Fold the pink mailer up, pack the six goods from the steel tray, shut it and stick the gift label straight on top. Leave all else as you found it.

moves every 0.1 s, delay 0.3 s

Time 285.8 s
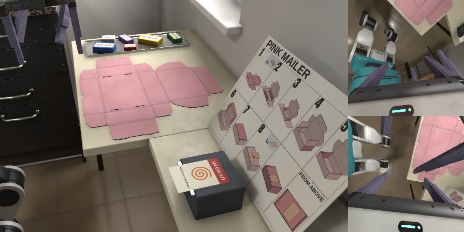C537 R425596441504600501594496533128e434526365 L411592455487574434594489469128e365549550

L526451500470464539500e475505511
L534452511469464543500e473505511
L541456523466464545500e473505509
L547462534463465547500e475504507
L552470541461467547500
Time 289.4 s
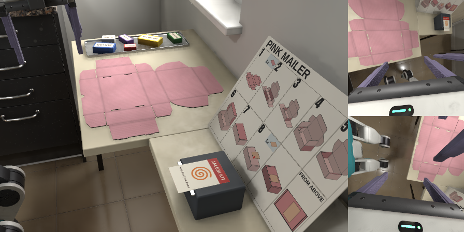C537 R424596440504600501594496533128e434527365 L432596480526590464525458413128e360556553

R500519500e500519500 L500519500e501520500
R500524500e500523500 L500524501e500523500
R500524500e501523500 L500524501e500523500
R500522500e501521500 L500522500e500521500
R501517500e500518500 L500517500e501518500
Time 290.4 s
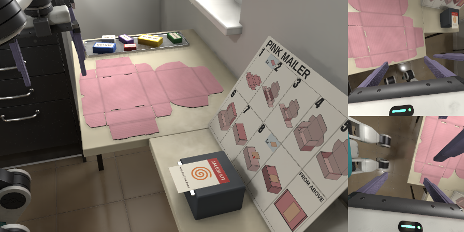C537 R424611440503600501594496533128e434542365 L432611480526590464525458413128e360572553

hold
B500500504
B500500513
B500500526
L499500501 B500500538
B500500548
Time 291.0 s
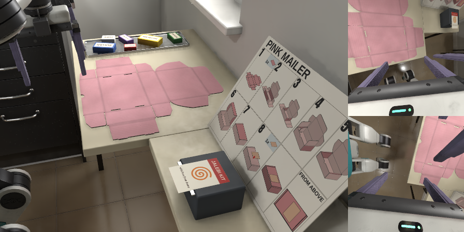C537 R424611441504600501594496534128e434542366 L431611480527590465525458413128e360572553

B500500556
R500500501 B500500563
B500500569
L499501501 B500500573
B500500575
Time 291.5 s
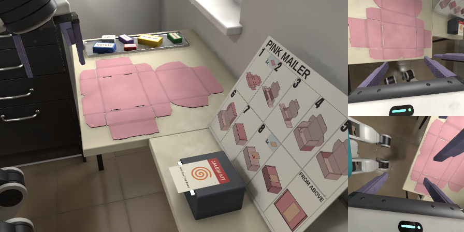C537 R420611455503600502588496548128e442542383 L421611496532590469538458418128e339572556

L500500500 B500500575
B500500572
B500500568
B500500562
B500500554
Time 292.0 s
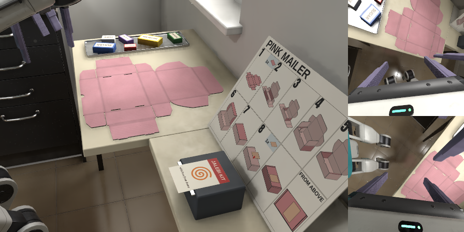C537 R408611479503600503571496571128e449542416 L397611518539590479560458432128e301572553

B500500544
B500500534
L501500499 B500500523
R501500499 B500500511
L501500500 B505500502
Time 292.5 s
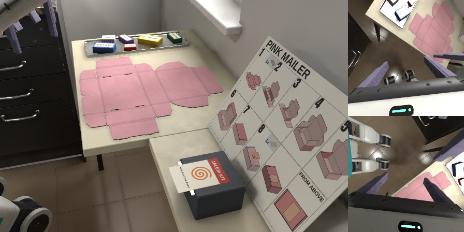C537 R393611495502600503553496585128e447542443 L374611531543590489574458447128e273572543

L501500500 B517500499
B532500500
B545500500
B554500500
B557500500
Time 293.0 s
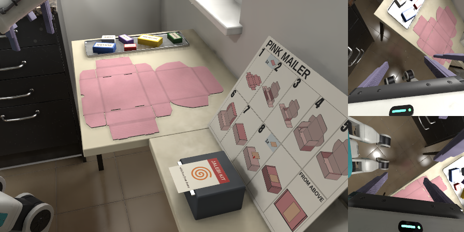C537 R392611500502600504549496587128e448542450 L371611534544590491576458450128e270572543

B555500500
B548500500
B538500500
B525500500
L499499499500500500500 B511500500
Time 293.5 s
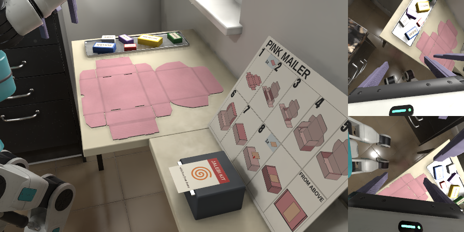C537 R407611525502600503549496587128e463542474 L386611560543590490576458450128e285572568

B501500495
B498500485
B499500473
L502501500 B500500463
R501500500 B501500453
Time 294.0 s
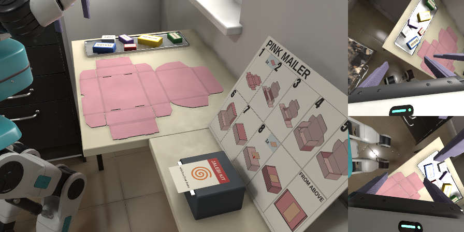C537 R413611535502600503550496587128e469542484 L393611570543590490576458450128e292572579

R501500499 B501500444
L501500500 B501500437
B500500431
B500500427
B500500425
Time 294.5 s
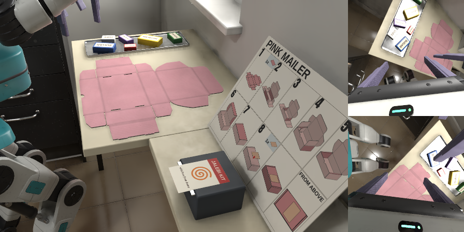C537 R424611524502600503563496578128e471542465 L409611562541590483567458439128e311572587

B500500425
B500500426
B500500429
B500500434
B500500440
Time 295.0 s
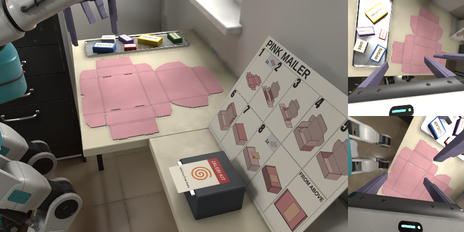C537 R439611502503600502582496557128e468542432 L436611542534590472547458422128e348572593

B500500448
B500500458
B500500468
L499500501 B500500478
R500500501 B500500489
